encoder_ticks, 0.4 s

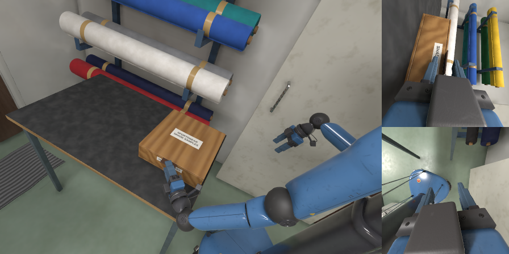R joints 13 -40 134 15 -80 -47, 260 -200 146, 30 19 -94, 54 -84 0, 60. L joints 39 6 46 109 -68 -41, 521 322 92, 93 -38 1, -1 1 100, 37. Torso joints 807. Base. Camera 238 676 753, 41 -62 -67, -69 -69 22
2201,1597,3571,2220,1140,1511,60,2492,2115,2576,3288,1274,1577,37,807,0,0,2048

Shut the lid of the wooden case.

2201,1597,3571,2219,1140,1511,60,2569,2070,2642,3227,1222,1618,46,807,0,0,2048
